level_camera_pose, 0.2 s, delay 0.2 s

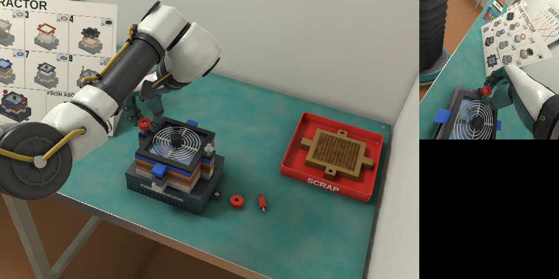R -97 591 671, 0 100 0, -84 0 55, 22, tips 15 27 125, 24 64 126, 7 63 126, -10 40 66, -21 39 60. Base. Camera 733, 4 69 73, 100 -6 0
R476648418500600500416500555022t500500500i500500500m500500500r500500500l500500500 B500500500

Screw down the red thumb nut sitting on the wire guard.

R476648417500600500467500594004t502519494i498492497m499491496r500500497l500500497
